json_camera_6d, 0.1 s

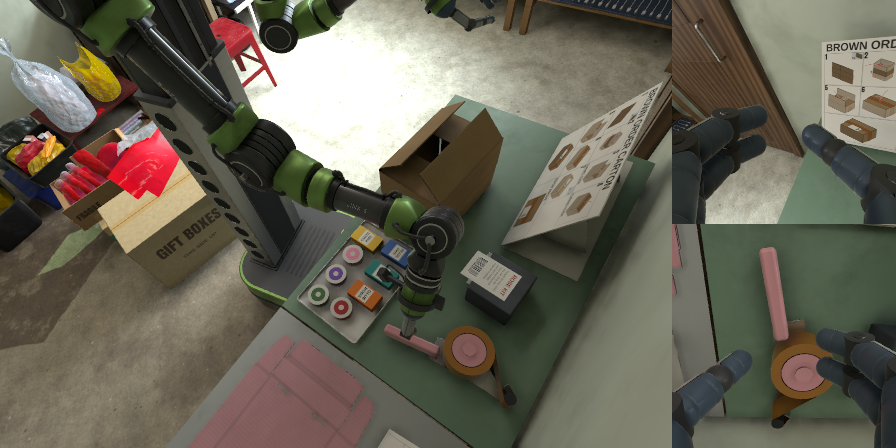R 167 184 829, 17 52 84, 50 -78 38, 45, tips 0 -31 145, 12 30 147, -12 30 147. L 348 -488 942, 97 17 18, -15 98 -12, 24, tips 0 22 146, 12 -20 147, -12 -20 147. Base. Camera 1007, -16 -53 -84
{"right": {"position": [0.167, 0.184, 0.829], "rotation": [-0.847, -0.357, 0.394, 0.504, -0.775, 0.381], "gripper": 0.045, "thumb": [0.000, -0.031, 0.145], "index": [0.012, 0.030, 0.147], "middle": [-0.012, 0.030, 0.147]}, "left": {"position": [0.348, -0.488, 0.942], "rotation": [0.194, -0.086, -0.977, -0.147, 0.982, -0.116], "gripper": 0.024, "thumb": [0.000, 0.022, 0.146], "index": [0.012, -0.020, 0.147], "middle": [-0.012, -0.020, 0.147]}, "base": [0.000, 0.000, 0.000]}

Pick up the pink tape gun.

{"right": {"position": [0.167, 0.183, 0.829], "rotation": [-0.847, -0.356, 0.395, 0.504, -0.773, 0.384], "gripper": 0.045, "thumb": [0.000, -0.031, 0.145], "index": [0.012, 0.030, 0.147], "middle": [-0.012, 0.030, 0.147]}, "left": {"position": [0.348, -0.489, 0.943], "rotation": [0.193, -0.087, -0.977, -0.147, 0.982, -0.117], "gripper": 0.024, "thumb": [0.000, 0.022, 0.146], "index": [0.012, -0.020, 0.147], "middle": [-0.012, -0.020, 0.147]}, "base": [0.012, -0.035, 0.037]}
